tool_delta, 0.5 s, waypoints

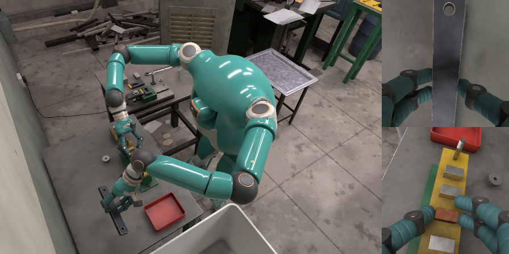R -186 931 684, 35 74 -58, -68 -22 -70, 22, tips 0 -20 146, 12 18 146, -12 20 146. L -212 871 407, -45 85 -26, -71 -52 -47, 21, tips 0 19 144, 12 -19 146, -12 -19 146. Base. Camera 1033, 4 74 67, 100 -5 0

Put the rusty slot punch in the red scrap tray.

R499500501500500500497t500500500i500493500 L500501499500500500485t500467482i500527488m500528487 B500500500
